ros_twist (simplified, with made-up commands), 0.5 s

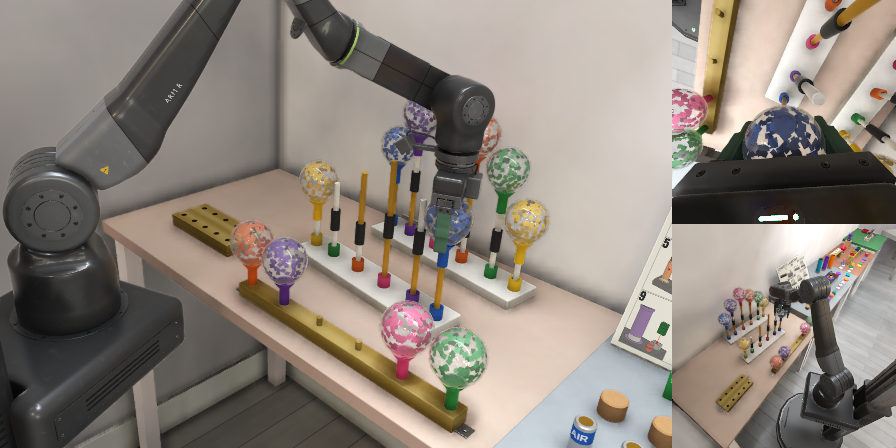R 438 -470 191, 0 1 -100, 100 8 0, 81. Base. Camera -518 -669 661, 83 35 -43, 41 -91 4

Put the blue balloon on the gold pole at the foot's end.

twist: {linear: {x: 0.001, y: 0.000, z: -0.008}, angular: {x: 0.00, y: 0.00, z: 0.00}}
gripper: {position: 0.077}
cmd_vel: {linear: {x: 0.000, y: 0.000}, angular: {z: 0.000}}
